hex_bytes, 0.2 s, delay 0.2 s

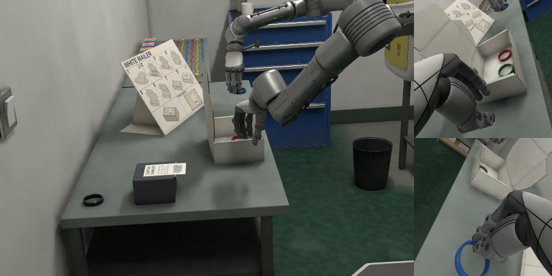R 82 607 2116, -1 100 -4, -20 -4 -98, 0, tips 17 41 134, 25 54 136, 6 55 135, -12 51 131. L 94 584 1540, -7 99 16, 42 17 -89, 28, tips 15 -29 134, 24 -73 136, 7 -73 135, -12 -73 132. Base. Camera 1580, -2 35 94, 100 6 0

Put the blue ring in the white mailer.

881A4C7B68068007CDFFF7F2804802800800800800800800800800800800800800800800800BAA800800800800800800800800800800800800800800800
